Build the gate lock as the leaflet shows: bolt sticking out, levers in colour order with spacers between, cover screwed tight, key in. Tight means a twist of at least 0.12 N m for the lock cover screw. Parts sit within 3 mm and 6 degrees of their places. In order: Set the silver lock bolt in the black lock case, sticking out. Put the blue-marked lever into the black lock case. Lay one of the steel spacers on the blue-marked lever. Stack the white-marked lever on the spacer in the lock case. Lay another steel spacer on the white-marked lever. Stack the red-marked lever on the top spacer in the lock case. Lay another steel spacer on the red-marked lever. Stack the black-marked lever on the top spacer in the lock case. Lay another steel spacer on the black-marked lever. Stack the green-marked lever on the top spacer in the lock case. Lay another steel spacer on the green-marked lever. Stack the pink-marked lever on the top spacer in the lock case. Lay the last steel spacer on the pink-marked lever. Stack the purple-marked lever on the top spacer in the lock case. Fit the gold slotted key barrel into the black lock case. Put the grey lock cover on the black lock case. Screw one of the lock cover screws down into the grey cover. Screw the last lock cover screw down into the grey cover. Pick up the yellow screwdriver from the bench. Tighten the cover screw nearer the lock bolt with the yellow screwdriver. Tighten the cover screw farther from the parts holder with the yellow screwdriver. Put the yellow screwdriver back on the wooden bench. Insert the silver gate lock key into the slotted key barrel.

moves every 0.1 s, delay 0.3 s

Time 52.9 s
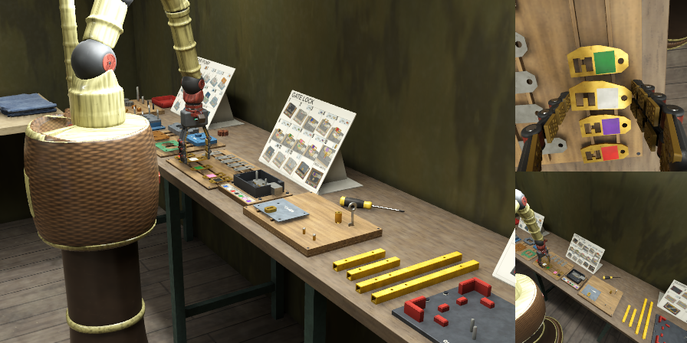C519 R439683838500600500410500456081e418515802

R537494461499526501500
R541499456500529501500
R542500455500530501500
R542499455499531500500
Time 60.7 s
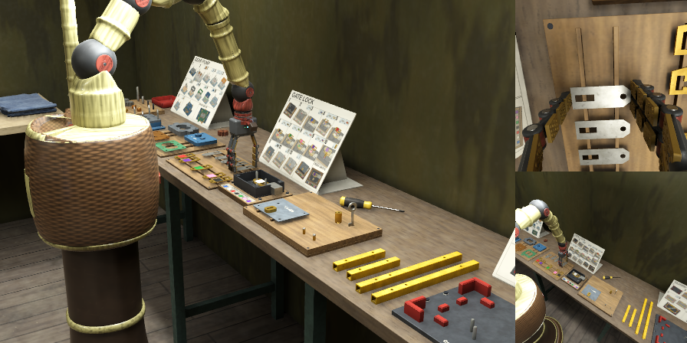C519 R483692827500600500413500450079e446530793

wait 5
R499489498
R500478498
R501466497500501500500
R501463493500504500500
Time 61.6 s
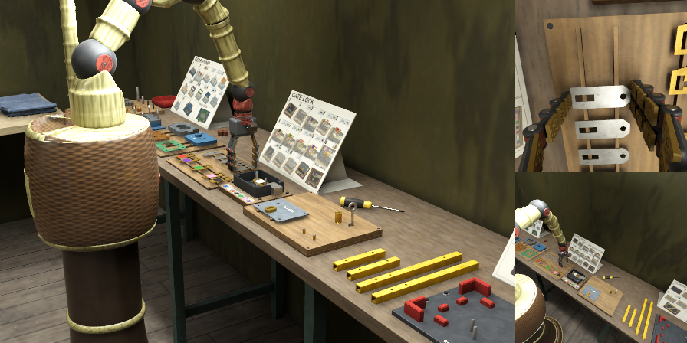C519 R483691827500600500413500450079e446529793

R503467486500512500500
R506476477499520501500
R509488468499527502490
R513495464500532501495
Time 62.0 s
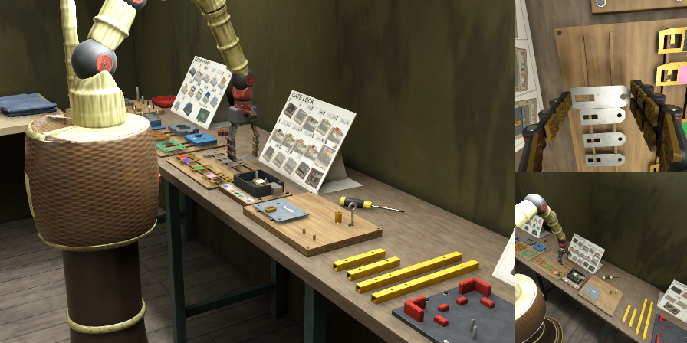C519 R484678825500600501410500456080e442519787

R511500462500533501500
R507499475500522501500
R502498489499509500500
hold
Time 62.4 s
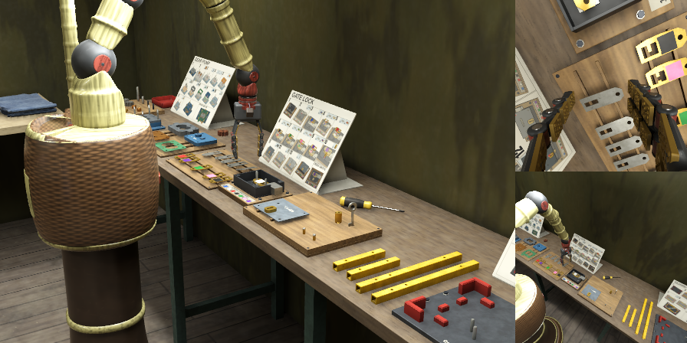C519 R489675811498600501400498497073e445515779

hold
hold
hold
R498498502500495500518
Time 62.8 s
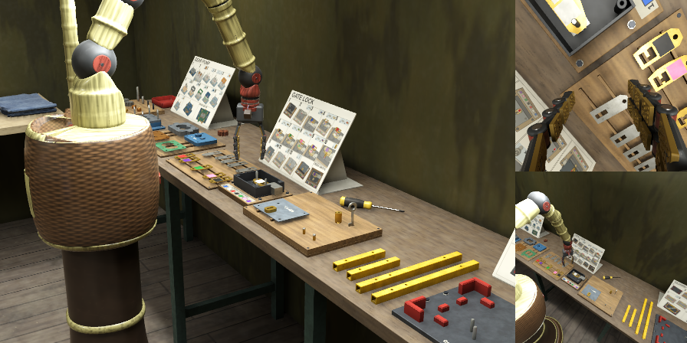C519 R489675809498600500400498505073e446515778

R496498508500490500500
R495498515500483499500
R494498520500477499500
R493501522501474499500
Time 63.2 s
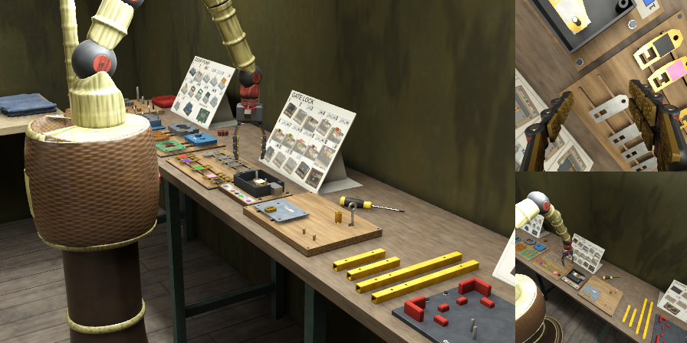C519 R489675810498600500400498498083e445515779

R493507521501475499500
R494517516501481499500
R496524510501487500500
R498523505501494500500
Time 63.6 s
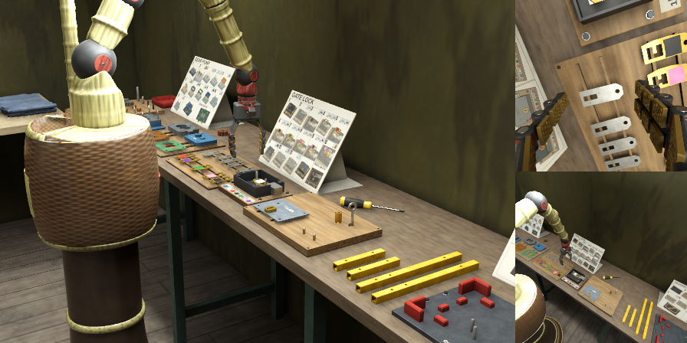C519 R487676818499600500405499469091e444516783

R499517500500498500500
R499507499
hold
R499498499
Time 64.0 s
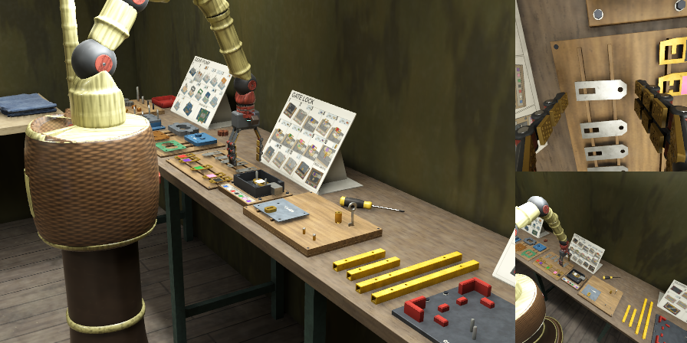C519 R486686822500600500411500454091e446525789

hold
hold
hold
R499504499
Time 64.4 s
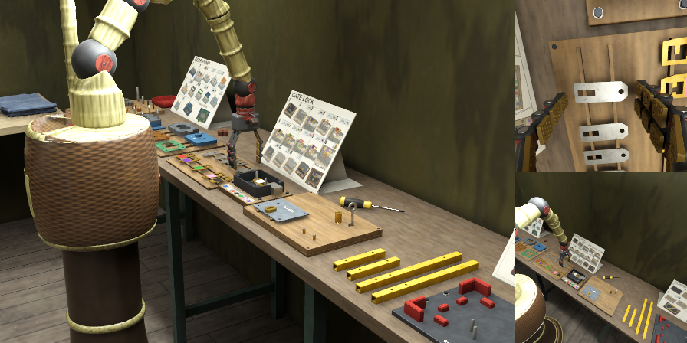C519 R486687822500600500411500454091e446525789

R499509499
R499512498
R500509499
R500505499
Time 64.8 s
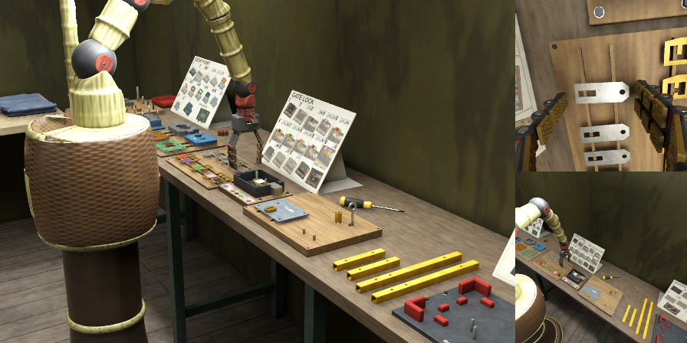C519 R486689822500600500411500455091e447527789

hold
hold
R499498498501500500482
hold
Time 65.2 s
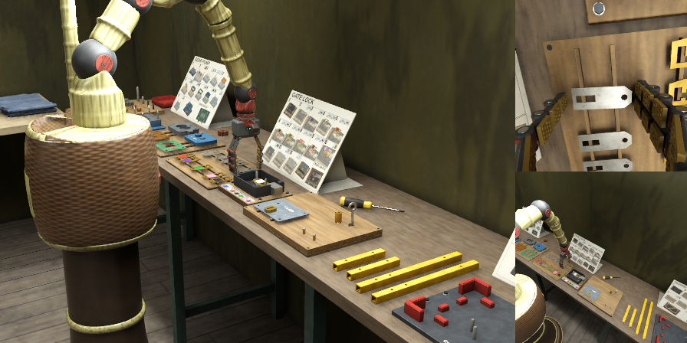C519 R486692822500600500411500455091e448530790

hold
hold
hold
hold
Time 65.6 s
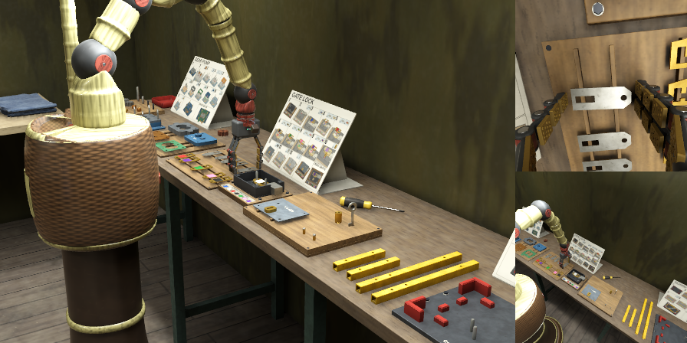C519 R486692822500600500411500455090e448529790

hold
hold
R499498499500500500493
R499499499500500500504
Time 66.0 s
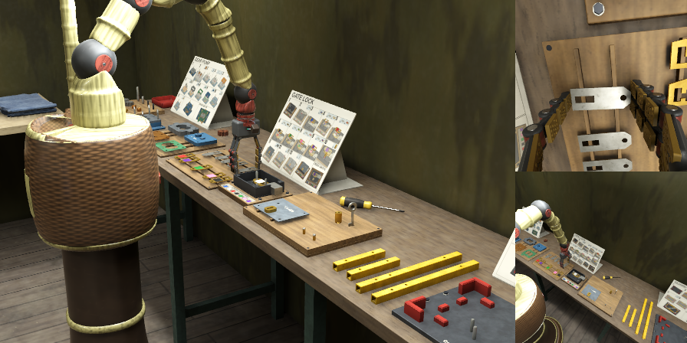C519 R486692822500600500411500455079e448529790

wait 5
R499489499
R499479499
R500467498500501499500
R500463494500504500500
